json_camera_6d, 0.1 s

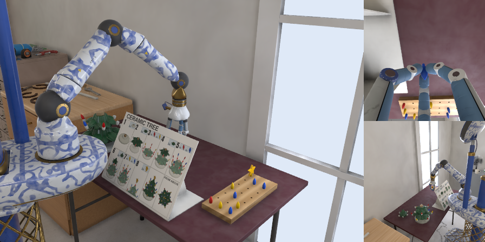R -15 69 1469, -3 92 39, 97 -7 23, 9, tips 0 -13 146, 10 5 147, -12 6 146. Base. Camera 1514, 1 -93 -37
{"arm": {"position": [-0.015, 0.069, 1.469], "rotation": [-0.241, -0.387, 0.890, 0.970, -0.071, 0.232], "gripper": 0.009, "thumb": [0.000, -0.013, 0.146], "index": [0.010, 0.005, 0.147], "middle": [-0.012, 0.006, 0.146]}, "base": [0.000, 0.000, 0.000]}

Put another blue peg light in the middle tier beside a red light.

{"arm": {"position": [-0.056, 0.050, 1.502], "rotation": [-0.241, -0.401, 0.884, 0.969, -0.040, 0.246], "gripper": 0.000, "thumb": [0.000, -0.006, 0.143], "index": [0.003, 0.000, 0.142], "middle": [-0.004, 0.002, 0.142]}, "base": [0.000, 0.000, 0.000]}
